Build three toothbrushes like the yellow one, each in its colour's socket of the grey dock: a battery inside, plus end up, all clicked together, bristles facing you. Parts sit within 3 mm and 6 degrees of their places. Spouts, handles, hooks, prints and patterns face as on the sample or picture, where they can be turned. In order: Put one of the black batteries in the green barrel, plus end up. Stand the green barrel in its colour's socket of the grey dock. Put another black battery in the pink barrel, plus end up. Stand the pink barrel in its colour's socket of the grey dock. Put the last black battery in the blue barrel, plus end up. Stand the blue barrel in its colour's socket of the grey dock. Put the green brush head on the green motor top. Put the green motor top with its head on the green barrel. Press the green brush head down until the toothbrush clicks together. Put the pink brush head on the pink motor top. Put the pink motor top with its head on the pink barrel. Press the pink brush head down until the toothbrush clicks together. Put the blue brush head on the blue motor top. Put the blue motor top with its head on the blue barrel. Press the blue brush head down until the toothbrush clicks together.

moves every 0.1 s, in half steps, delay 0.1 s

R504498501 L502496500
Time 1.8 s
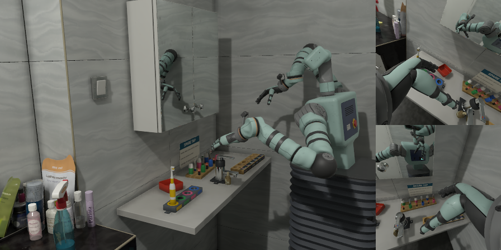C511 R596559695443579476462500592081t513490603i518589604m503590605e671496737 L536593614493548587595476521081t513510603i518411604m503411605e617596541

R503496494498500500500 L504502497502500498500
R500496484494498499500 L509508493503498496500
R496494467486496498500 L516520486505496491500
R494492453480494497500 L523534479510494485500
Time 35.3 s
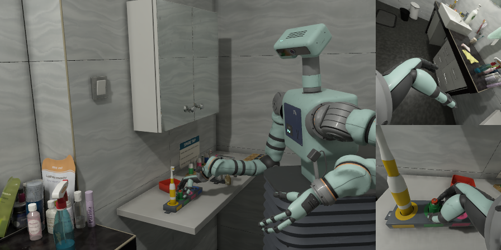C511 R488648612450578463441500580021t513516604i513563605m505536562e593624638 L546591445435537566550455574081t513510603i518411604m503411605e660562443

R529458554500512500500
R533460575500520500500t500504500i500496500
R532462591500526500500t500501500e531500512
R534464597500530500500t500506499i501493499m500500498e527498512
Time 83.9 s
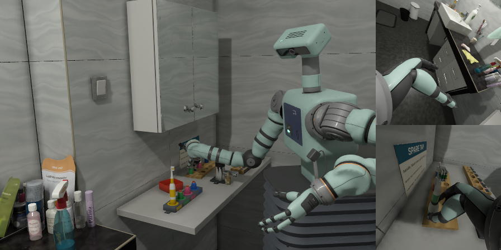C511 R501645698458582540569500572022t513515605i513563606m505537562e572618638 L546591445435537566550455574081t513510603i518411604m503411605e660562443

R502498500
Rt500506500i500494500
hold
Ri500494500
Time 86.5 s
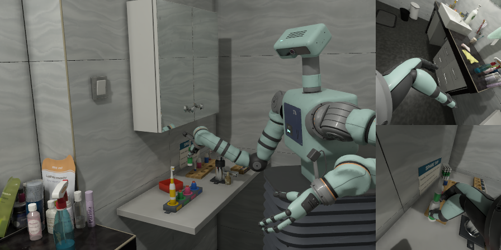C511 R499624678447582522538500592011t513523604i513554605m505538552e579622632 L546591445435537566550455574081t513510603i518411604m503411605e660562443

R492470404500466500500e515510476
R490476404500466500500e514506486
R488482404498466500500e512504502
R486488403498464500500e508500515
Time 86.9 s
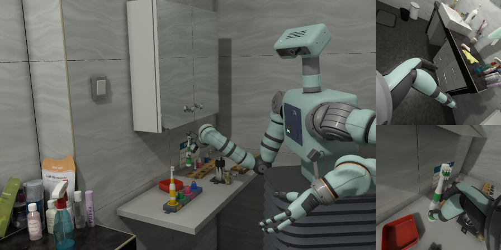C511 R497618653443582506510500599011t513523604i513554605m505538552e582623629 L546591445435537566550455574081t513510603i518411604m503411605e660562443

R484492405498464500500e504500515
R484496407498464500500e497496520
R482500409498462500500e496496518
R481502413500462500500e493496509
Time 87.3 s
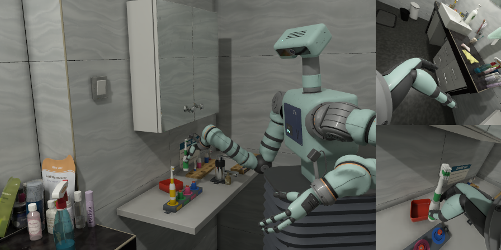C511 R493618632443582491483499599011t513523604i513554605m505538552e582623633 L546591445435537566550455574081t513510603i518411604m503411605e660562443

R481506413498464500500e489496505
R481512417498464500500e489496505
R481526429498466500500e495498505
R481538445498472500500
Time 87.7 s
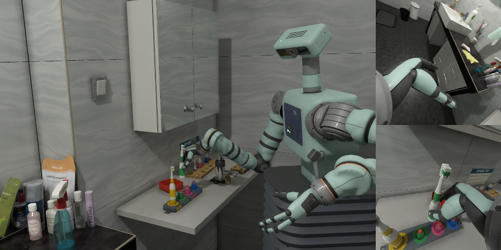C511 R489622614448582477459500591011t513523604i513554605m505538552e580622633 L546591445435537566550455574081t513510603i518411604m503411605e660562443

R488538468498482500500
R496530487
R498516498
R500504502
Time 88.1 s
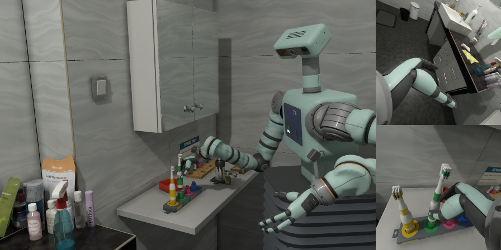C511 R487628611449582473454500589011t513523604i513554605m505538552e580622635 L546591445435537566550455574081t513510603i518411604m503411605e660562443

R502498502500498500500
hold
hold
R500498502500504500500
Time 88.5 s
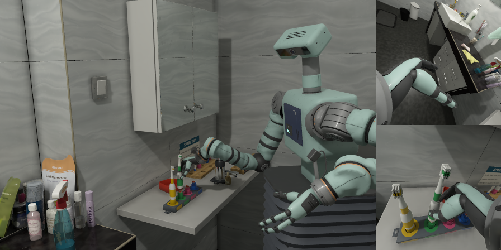C511 R487628611449582473453500589011t513523604i513554605m505538552e580622636 L546591445435537566550455574081t513510603i518411604m503411605e660562443

R500498502502510500500
R502500500502512500500
R504502501502512500500
R502510500502510502500
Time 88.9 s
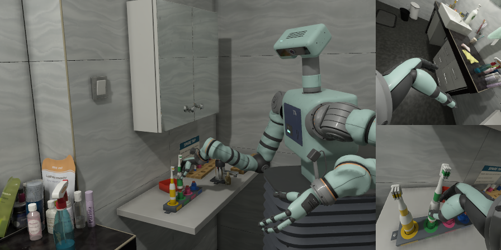C511 R487628611447582478460499592011t513523604i513554605m505538552e580622632 L546591445435537566550455574081t513510603i518411604m503411605e660562443

R502518502
R502520502500500500500e502498512
R502520502
R500518502
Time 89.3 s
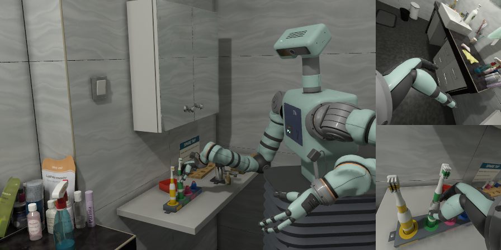C511 R487634611447582480462498592011t513523604i513554605m505538552e581622633 L546591445435537566550455574081t513510603i518411604m503411605e660562443

R502514502t501515496i503485495
R502506502t500505499i501495499
Rt500499500i500501500
Rt499499500i499501500
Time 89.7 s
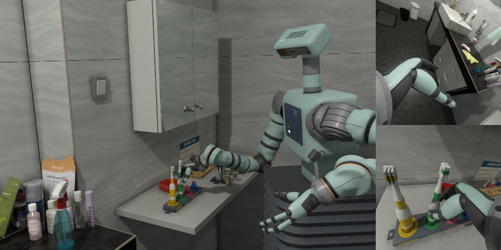C511 R488635611446582480462498592012t514522604i513556606m505538552e582622634 L546591444435537566550455574081t513510603i518411604m503411605e660562443

Rt499498500i499501500
Rt499498500i500502500
Rt499494500i500506500m500500502
Rt499494500i500506500m500499505
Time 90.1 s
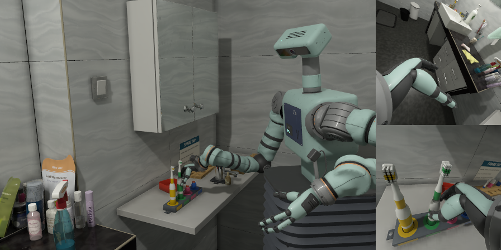C511 R487635611447582480462498592019t513518604i513560606m505538553e582623634 L546591445435537566550455574081t513510603i518411604m503411605e660562443

Rt499497500
Rt500499500m500500505
Rm500500505
hold
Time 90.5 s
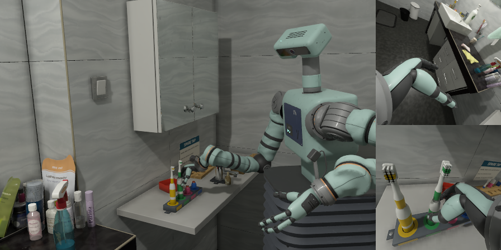C511 R487635611447582480462498592022t513516604i512563606m505537560e582622634 L546591445435537566550455574081t513510603i518411604m503411605e660562443

Rm500499503
Rm500500501
Rm500500501
R502496502
R507488505
R513478506t500503500i500496500
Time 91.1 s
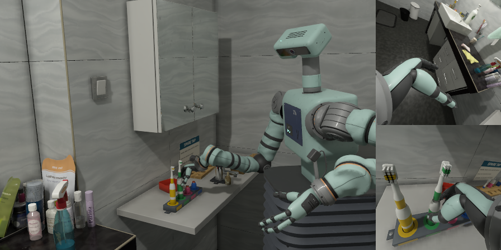C511 R488634611447582480462498592022t513516604i512563606m505537562e582623634 L546591445435537566550455574081t513510603i518411604m503411605e660562443

R521462509503500496500t500505500i500494500
R528446514503498490500i500493500e495498495
R526436514507494481500t500504500i500493500e474492497
R521430513511492475500t500504500i501493500e456488482
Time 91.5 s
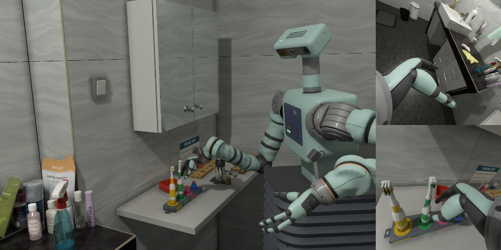C511 R493624613454587481460499592014t513520604i512556606m505537562e581622632 L546591445435537566550455574081t513510603i518411604m503411605e660562443

R511430508512488473500t500504500i501493500e449488457
R504430503512486471500t500504500i501493500e446484434
R496432497514488472500t500504500i501493500
R487434494514490474500t500504500i501493499
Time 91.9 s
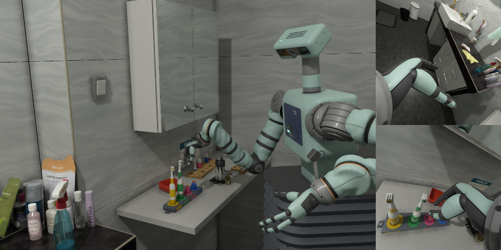C511 R495608614477596487450500587004t513525604i514547606m505537562e569619619 L546591445435537566550455574081t513510603i518411604m503411605e660562443

R473450488511494479500t500505500i501494499
R462468485508496485500t500505500i500496499
R469492490t500505500
R484508496t500505500
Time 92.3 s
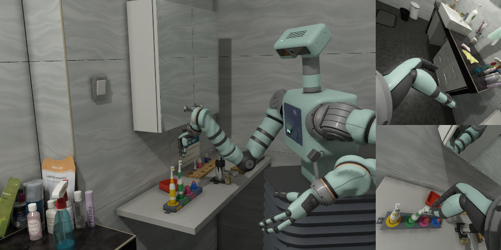C511 R488603611487599491448501585000t513530605i514542605m505537562e558611610 L546591444435537566549455574081t513510603i518411604m503411605e660562443

R496508499t500505500
R502502500500500502500t500505500
Rt500504499i500498499
Rt500505498i501495498m500500498
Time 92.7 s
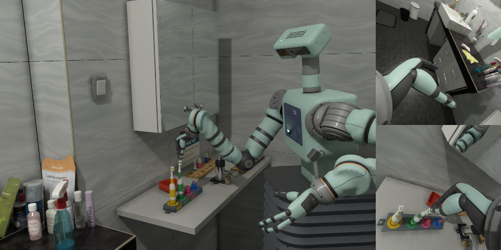C511 R488605611486599491448500585000t513533605i514543605m505537562e559612611 L546591445435537566550455574081t513510603i518411604m503411605e660562444

R502500502m500500497
R501506504500498502500
R501512504m500500497
R499516504
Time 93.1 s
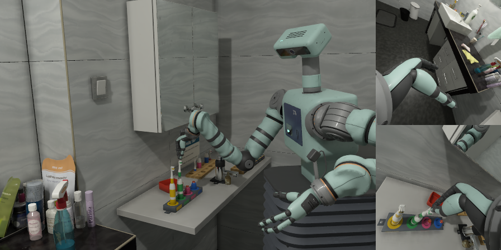C511 R488606611485598491447500585000t513534604i514542605m505537559e560613613 L546591445435537566550455574081t513510603i518411604m503411605e660562443

R500516502
R500518500t501506498i501493498
R498526502t501511496i502488496m500500499
R497530504t501514495i502485494m500500498
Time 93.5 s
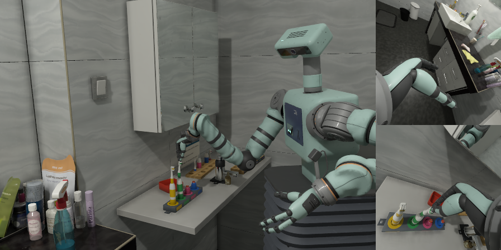C511 R488609611484598491447499585000t513535604i515542605m505537557e561613615 L547591444434536566550455574081t513510603i518411604m503411605e660562443

R495528505i502486494m500500497
hold
Rm500500498
Rm500501498
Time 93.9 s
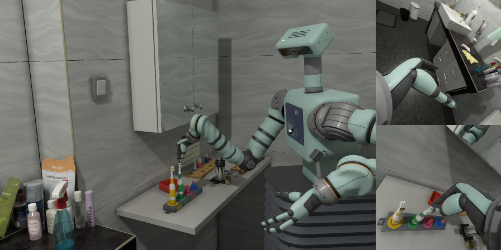C511 R488609611484598491447499585000t513537603i516543606m506537554e561614616 L547591444434536566550455574081t513510603i518411604m503411605e660562443

Ri501484493
R494524503
R496512503
R497496506t502510496i502484493
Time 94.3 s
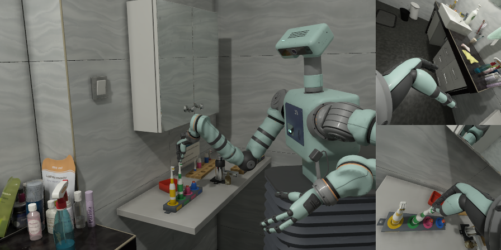C511 R488609611485598491447500585000t512536604i515543606m505538553e561614615 L547591445434536566550455574081t513510603i518411604m503411605e660562443

R504472519500498500500t502505498i501491496m500499502
R513450536497496504500t501495500i499504500m500500505e492494497
R532450565497494506500t502489500i499513500m500498507e504502519
R547466591497494508500t501489501m500499507e517512539
